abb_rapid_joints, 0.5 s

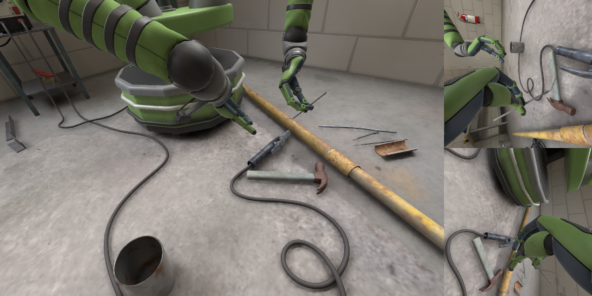R joints 47 79 50 80 144 -61 22, 636 -205 240, 37 49 -79, -86 50 -10, 25, tips 15 21 147, 23 60 143, 6 61 144. L joints -2 73 -4 100 -47 -43 -72, 682 18 223, 77 -10 -63, 15 99 2, 1, tips 16 -35 146, 23 -51 144, 6 -51 143. Torso joints 22. Camera 950 -551 535, -62 49 -61, 67 73 -9
T_ROB_R: MoveAbsJ [47.2,79.1,49.6,80.5,143.6,-60.5,22.1], vmax, fine, tool0;
T_ROB_R: g_MoveTo 25.1;
T_ROB_R: Set_thumb [14.7,20.5,146.9];
T_ROB_R: Set_index [22.6,60.1,143.1];
T_ROB_R: Set_middle [6.2,61.1,143.5];
T_ROB_L: MoveAbsJ [-2.4,73.5,-4.1,100.3,-47.2,-42.8,-71.9], vmax, fine, tool0;
T_ROB_L: g_MoveTo 1.1;
T_ROB_L: Set_thumb [15.9,-34.9,146.2];
T_ROB_L: Set_index [23.2,-50.7,143.8];
T_ROB_L: Set_middle [6.4,-51.3,143.4];
Set_torso [22.2];

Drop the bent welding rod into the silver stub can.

T_ROB_R: MoveAbsJ [61.2,90.6,70.6,69.1,146.0,-74.8,20.9], vmax, fine, tool0;
T_ROB_R: g_MoveTo 26.3;
T_ROB_R: Set_thumb [14.8,20.2,146.8];
T_ROB_R: Set_index [22.8,62.0,143.5];
T_ROB_R: Set_middle [6.2,62.1,143.5];
T_ROB_L: MoveAbsJ [-6.0,81.5,2.6,93.2,-45.5,-47.5,-71.7], vmax, fine, tool0;
T_ROB_L: g_MoveTo 0.0;
T_ROB_L: Set_thumb [15.9,-41.9,145.2];
T_ROB_L: Set_index [22.3,-46.6,141.9];
T_ROB_L: Set_middle [6.2,-48.6,142.4];
Set_torso [23.7];
